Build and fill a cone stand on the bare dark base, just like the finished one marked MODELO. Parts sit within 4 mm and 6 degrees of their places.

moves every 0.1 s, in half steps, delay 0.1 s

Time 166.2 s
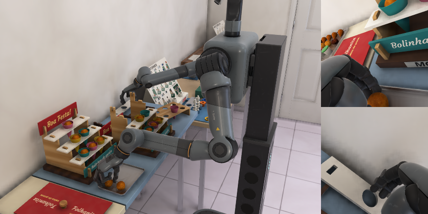C525 R454695690500600500408500540064t517507624i527586625m506587625r487540567e566631677 L450702508500600501596500529029t517477624i525432625m506430624r487460563e559651488

L500498500t501494499
L500484500
L501470504
L507462519
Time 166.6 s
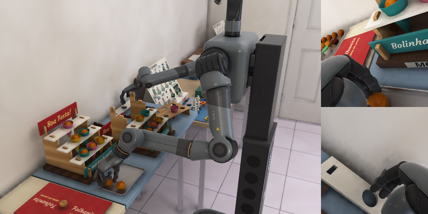C525 R454695690500600500408500540064t517507624i527586625m506587625r487540567e566631677 L450700508500600501596500529029t517477624i525432625m506430624r487459561e558651488

L512456540500502500500e496500501
R500500500 L516448560500506500500e494502502
L521442573500512500500
L524442581500518500500
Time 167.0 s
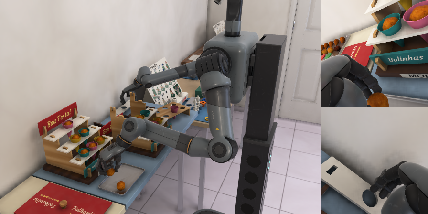C525 R454695690500600500408500540064t517507624i527586625m506587625r487540567e566631677 L452690518500600500597500526029t517477624i525432625m506430624r487459561e558651488

L524442583499520498500r500500499
L526446582499522498500t501493499i500504499
L527450584500522500500
L527452586502520499500t500494499e469508513
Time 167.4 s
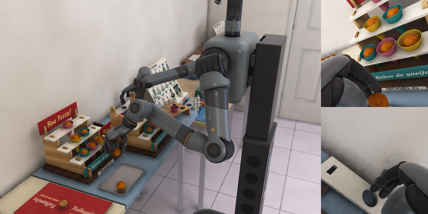C525 R454695690500600500408500540064t517507624i527586625m506587625r487540567e566631677 L458678536500600500599500511029t517477624i525433625m506430624r487459560e553653491

L528454588502520499500
L530458587499522498500
L531460589499522498500t501493499
L531464591502520499500m500504499r500500499
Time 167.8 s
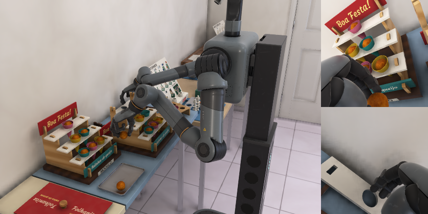C525 R454695690500600500408500540064t517507624i527586625m506587625r487540567e566630677 L464668555500600500600500495029t516477624i525433625m506430624r487459560e545655496

L534468592502520499500
L534472592500522500500r500499499
L534474592500522500500e453508548
L534478594501520497500e454506552
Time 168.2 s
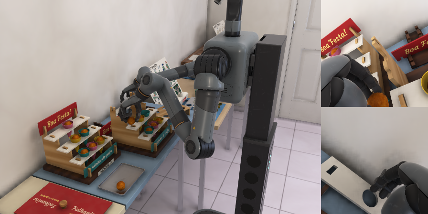C525 R454695690500600500408500540064t517507624i527586625m506587625r487540567e566631677 L471662575500600500598500480029t517477624i525433625m506430624r487458559e535658506

L534484592501520497500
L534488592502520499500
L534494586500518500500
L529498572500514500500
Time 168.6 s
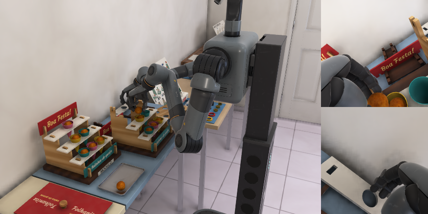C525 R454695690500600500408500540064t517507624i527586625m506587625r487540567e566630677 L478658595501600501594499466029t517477624i525433625m506430624r487458559e528658518

L524502557502508499500
L517508538502504499500m500503500
L510510524t501494499i500503500m500502500
L506506511r500501501
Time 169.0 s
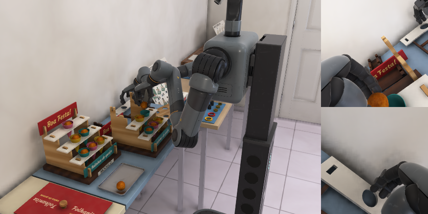C525 R454695690500600500408500540064t517507624i527586625m506587625r487540567e566630677 L483659607501600500592499461029t517477624i525433625m506430625r487458559e527658524

hold
Lm500503499
hold
hold
hold
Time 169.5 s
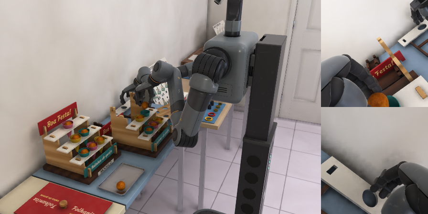C525 R454695690500600500408500540064t517507624i527586625m506587625r487540567e566630677 L483660607501600501592499461029t517477624i525432625m506430625r487459560e527658524

hold
L499500498
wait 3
L500510500501500502500
L501522502502500506500
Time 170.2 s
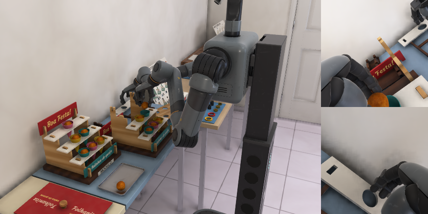C525 R454695690500600500408500540064t517507624i527586625m506587625r487540567e566630677 L483660607501600501592499461029t517477624i525432625m506430625r487459560e528658524

L501530502502500506500
L500530500
L500524500501500502500
L500516500t500496499i500503499m500502499r500500501
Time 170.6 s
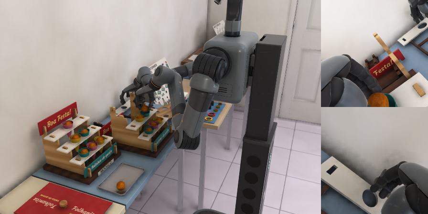C525 R454695690500600500408500540064t517507624i527586625m506587625r487540567e566630677 L483666608498600502592502461029t517477624i525432625m506430625r487459560e530659520

L500508500t500498500i500501500m500501500r500500501
Lt500501500i500499500m500499500r500500499
Lt500501500i500498500m500498500r500500499
Lt500502500i500498500m500498500
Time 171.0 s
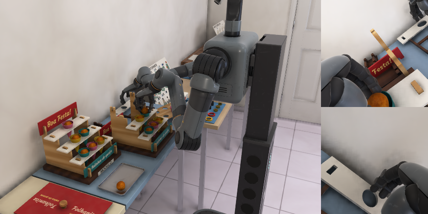C525 R454695690500600500408500540064t517507624i527586625m506587625r487540567e566630677 L483668608498600502592503461031t517478624i525432625m506429625r487459560e530659519

Li500498500m500498500
Li500496500m500499500r500500502
Lt500499500m500501500r500501504
Li500499500r500501505
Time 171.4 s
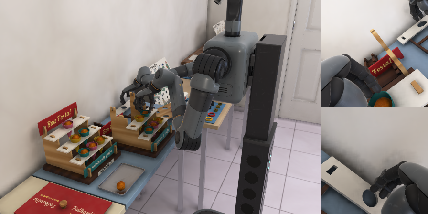C525 R454695690500600500408500540064t517507624i527586625m506587625r487540567e566630677 L483668608498600502592503461035t517480624i526428625m506427625r487459561e530659519

Lr500500504
Lr500500503
hold
hold
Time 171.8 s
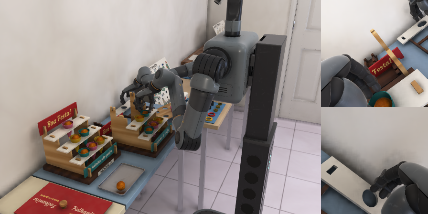C525 R454695690500600500408500540064t517507624i527586625m506587625r487540567e566630677 L483668608498600502592503461034t517479624i526428625m506429625r487460566e530659519

R500514500502502499500 L500486500
R500530500 L499468498t500501500i500499500m500498500
R502534499 L493452492t500506500i501494500m500493500e479496513
R503528501 L485444482
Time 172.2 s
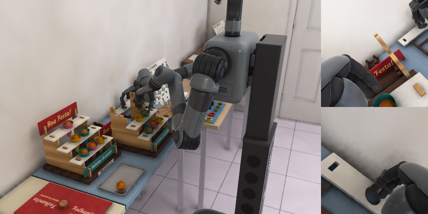C525 R454700690500600501409500541064t517507624i527586625m506587625r487540567e565632675 L482662607498600502592503461038t517480624i526426625m506426625r487460567e528658521

R511516494 L469448460
R519506489 L455458437
R524500490 L449478420499500498500
R520496491 L449496414
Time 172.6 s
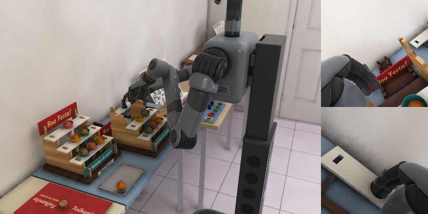C525 R458702689500600501409500541064t517507624i527587625m506587625r487540567e568634675 L474653595498600502592502460046t517484624i526422625m506422625r487460567e526658517

R508490497499500498500 L450510411
R494484502 L454518410
R477484508 L458524409498500501500
R467488514 L462530409497500499500
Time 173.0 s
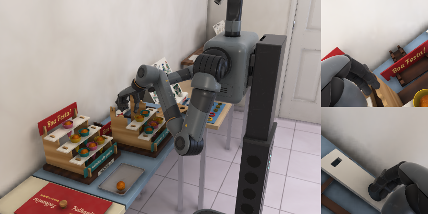C525 R457700689501600500409500541064t517507624i527587625m506587625r487540567e567633676 L464657575498600501592502460046t517484624i526422625m506422625r487460567e531656504

R461496516 L467534410
R463502517 L469538409
R476508510 L474540407500500500500
R487514505 L480540410
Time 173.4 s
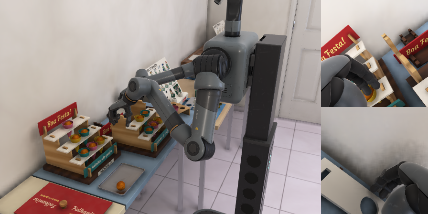C525 R450700692501600500409501541064t517507624i527587625m506587625r487540567e559631673 L457665555499600501592501460046t517484624i526422625m506422625r487460567e541654492

R497516503 L486542410
R500514500 L490544408
R506510498 L494548409499500498500
R508506497i500499500m500497500 L497548410
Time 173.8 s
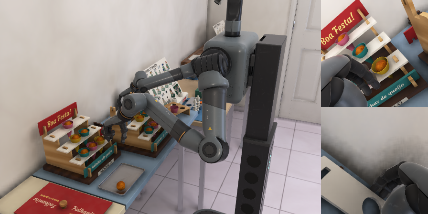C525 R449703692501600500409501540064t517507624i527587625m506587625r487540567e558632671 L455674535500600501592501460046t517484624i526422625m506422625r487460567e552649484

Rt500505500i499493500m500495500 L503548410
R502502499t500509500i499491500m500495500 L510548412
Ri500496500m500495500 L516548416
Rt500497500m500498500 L518546422
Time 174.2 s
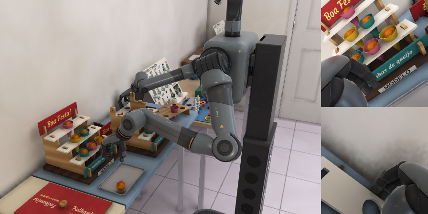C525 R450703692501600500409500541053t517512624i527581625m506582625r487540567e559632671 L457684516500600501592500460046t517484624i526422625m506422625r487460567e562644479

Rt500500499i500498499r500500499 L520538434
Rt501505499i500496499m500497499r500500497 L518532447
L515522463
Rt500508500i500495500m500495499r500500497 L512514475
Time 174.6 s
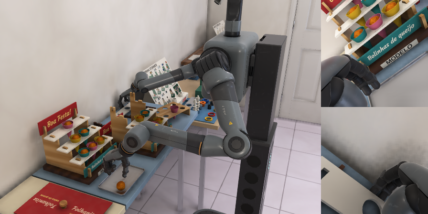C525 R450703692501600500409501541053t517511624i527580624m506581624r487540564e559632671 L460691504500600500592500460046t517484624i526422625m506422625r487460567e569640476

Ri500494500r500500497 L507506489
Rr500500497
Rr500500497
hold
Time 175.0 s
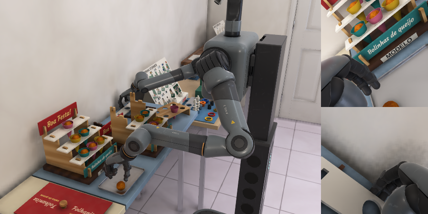C525 R450703692501600500409501541052t516511624i526579625m506580624r487540560e559632671 L461692503500600500592500460046t517484624i526422625m506422625r487460567e570639476

Rr500501497
hold
hold
R500484500t501509500r500501499
R502466499
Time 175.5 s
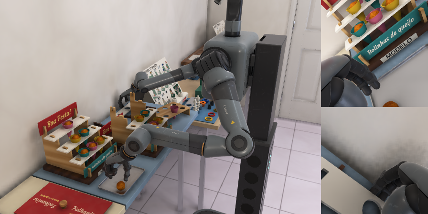C525 R450703692501600500409501541052t516511624i526579625m506580624r487541558e559632672 L461692503500600500592500460046t517484624i526422625m506422625r487460567e570640476

R502448499e513482525
R502434495
R503416490
R506406481
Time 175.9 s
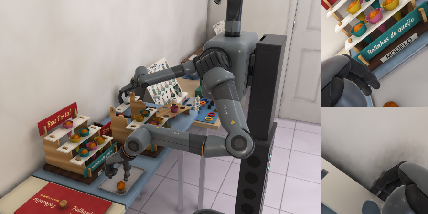C525 R450691691501600500409500541052t516511624i526579625m506580624r487542557e562628677 L461692503500600500592500460046t517484624i526422625m506422625r487460567e570640476

R511402471
R514402459
R518408449
R520416440e508480516
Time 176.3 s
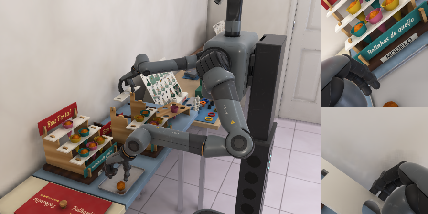C525 R453670684500600500409500541052t516511624i526579625m506580624r487542557e566624682 L461692503500600500592500460046t517484624i526422625m506422625r487460567e570640476

R523426431
R525432424
R526440417499500498500
R525446413
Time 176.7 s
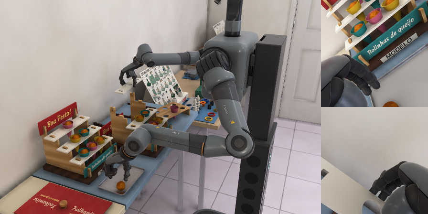C525 R458655669500600501409500541052t516511624i526579625m506580624r487542557e567622684 L461692503500600500592500460046t517484624i526422625m506422625r487460567e570639476

R525456407
R526464402
R527472400
R527480400501500497500e467506478
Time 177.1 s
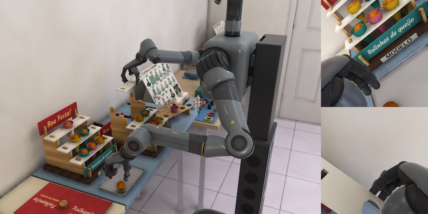C525 R464646649500600500409500541052t516511624i526579625m506580624r487542557e562624680 L461692503500600500592500460046t517484624i526422625m506422625r487460567e570639476

R524488399e461506473
R522496397e461510467
R518506399e461514461
R514518400
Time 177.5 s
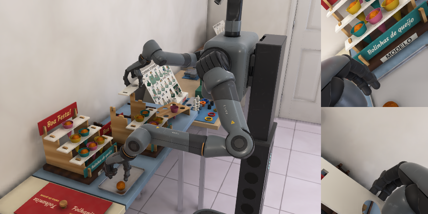C525 R469644627501600501409501541052t516511624i526579625m506580624r487542557e554626673 L461692503500600500592500460046t517484624i526422625m506422625r487460567e570639476

R505536410
R497548423
R489554449
R483554474
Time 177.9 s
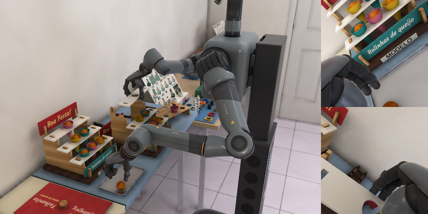C525 R469652609501600501409501541052t516511624i526579625m506580624r487542557e548630664 L461692503500600500592500460046t517484624i526422625m506422625r487460567e570640476

R485542493
R490528501
R494514502
R498504501
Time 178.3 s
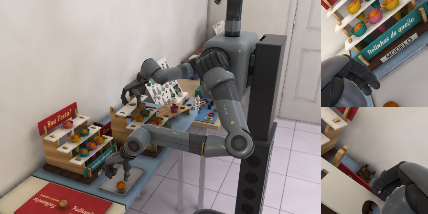C525 R466660607502600501409501541052t516511624i526579625m506580624r487542557e549631662 L461692503500600500592500460046t517484624i526422625m506422625r487460567e570640476

hold
hold
R494504502496500499500
R489508504492502501500
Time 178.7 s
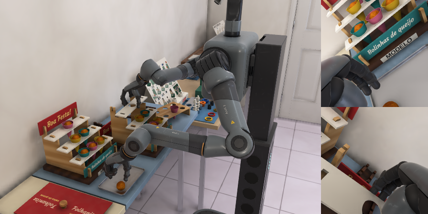C525 R466661607502600500409501541052t516511624i526579625m506580624r487542557e549631663 L461692503500600500592500460046t517484624i526422625m506422625r487460567e570640476

R492510503
R497508499
R499510498e499496504
R500510500
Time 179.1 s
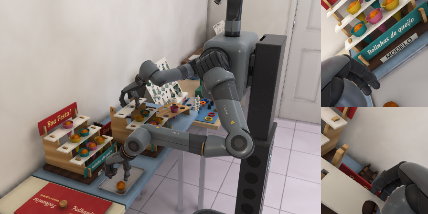C525 R465663607501600497409502542052t516511624i526579625m506580624r487542557e549632663 L461692503500600500592500460046t517484624i526422625m506422625r487460567e570640476

R501510502
R500508500
R500506500
R500504500
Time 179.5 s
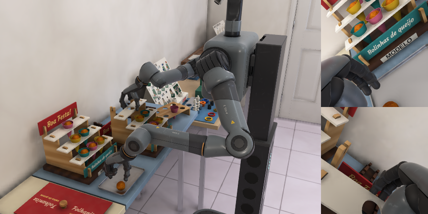C525 R465665607501600497409502542052t516511624i526579625m506579624r487542557e550632663 L461692503500600500592500460046t517484624i526422625m506422625r487460567e570640476

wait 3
Rt501504500i500498500m500499500
R500500500t500499500i500499500m500499500
Ri500501500m500501500
Rt500499500i500502500m500502500
Rt500498500i500503500m500503500
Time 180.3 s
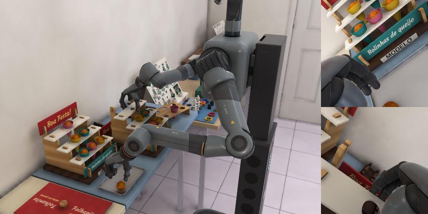C525 R465665607501600497409502542056t516509624i527581625m506581624r487542557e550632663 L461692503500600500592500460046t517484624i526422625m506422625r487460567e570640476

Rt500497500i500503500m500503500
Ri500503500m500503500
Rt500499500i500504500m500503500r500499504
Rt500501500m500503500r500498506
Rr500498506
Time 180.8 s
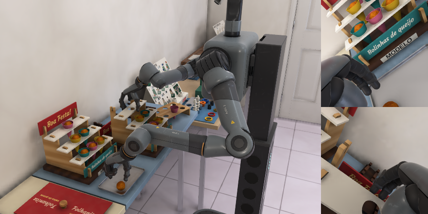C525 R465665607501600497409502542062t516506624i527585625m506585624r487541559e550632663 L461692503500600500592500460046t517484624i526422625m506422625r487460567e570640476

Rr500500505
Rr500500504
hold
R500492500
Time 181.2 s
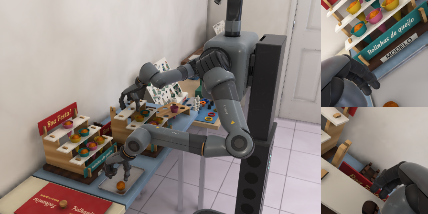C525 R465665607501600497409502542062t517507624i527586625m506586624r487540566e550632663 L461692503500600500592500460046t517484624i526422625m506422625r487460567e570640476

R500478500
R501462502500494500500t500503499i500497500m500497500
R504452505500486500500
R508444516500478500500t500499500i500499500m500499500
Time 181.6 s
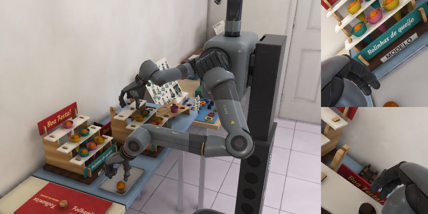C525 R465659607501600497408502539059t517509624i527584625m506585624r487540567e549630664 L461692503500600500592500460046t517484624i526422625m506422625r487460567e570640476

R516438535500472500500t500504500i500497500m500497500r500500499
R528444552500466500500t500501500i500499500m500499500r500500501
R539458565500464500500r500500501e560474570
R546476571501462502500i500501500
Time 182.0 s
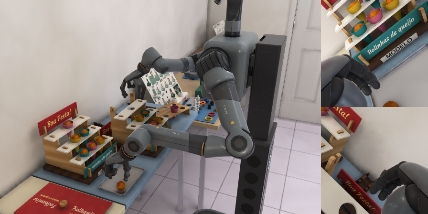C525 R469648616501600498402502518055t517511624i527582625m506583624r487540567e557625676 L461692503500600500592500460046t517484624i526422625m506422625r487460567e570640476

R551492573501464502500
R553506573500464500500
R556514570500464500500
R556522565500464500500
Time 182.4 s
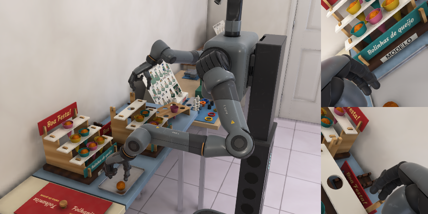C525 R480646631501600499400501490056t517510623i527583625m506583624r487540567e578621688 L461692503500600500592500460046t517484624i526422625m506422625r487460567e569640476

R558530563500464500500
R558536558500464500500
R559540554500462500500
R560544551500462500500
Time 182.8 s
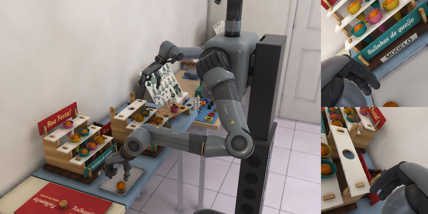C525 R493653644501600499407500464056t517510623i527583625m506583624r487540567e598612693 L461692503500600500592500460046t517484624i526422625m506422625r487460567e570640476

R559548547500464500500
R559552543500464500500
R562554538500464500500
R562554532500464500500
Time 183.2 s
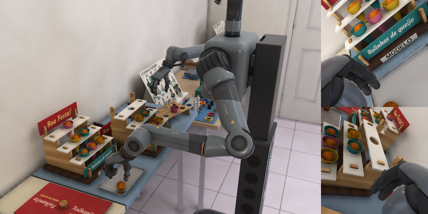C525 R506664654500600499420500440056t517510623i527583625m506583624r487540567e610604694 L461692503500600500592500460046t517484624i526422625m506422625r487460567e570640476

R558556527500464500500
R551552520502468499500
R543544515502474499500
R534534507500480500500
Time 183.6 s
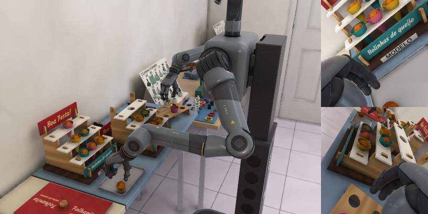C525 R518675659500600500437500422056t517510623i527583625m506583624r487540567e615602693 L461692503500600500592500460046t517484624i526422625m506422625r487460567e570640476

R525526504500486500500
R513516502500492500500
hold
hold
